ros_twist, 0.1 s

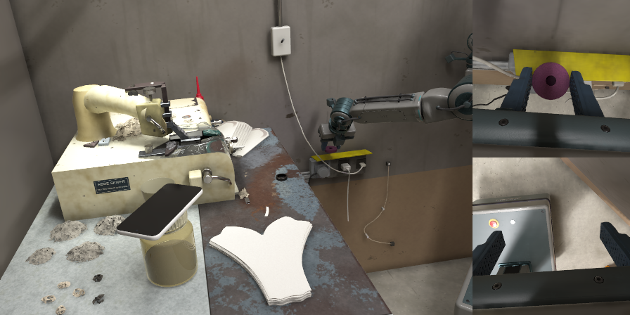R 359 -240 741, 0 0 -100, 0 -100 0, 110. L 726 82 628, 42 -45 -79, -73 -68 0, 43. Camera 117 1360 1212, 58 -71 -40, -79 -60 -8

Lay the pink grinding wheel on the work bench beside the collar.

right_twist: {linear: {x: 0.000, y: 0.000, z: 0.000}, angular: {x: 0.00, y: 0.00, z: 0.00}}
right_gripper: {position: 0.110}
left_twist: {linear: {x: -0.027, y: 0.064, z: 0.073}, angular: {x: -0.06, y: -0.04, z: 0.00}}
left_gripper: {position: 0.037}
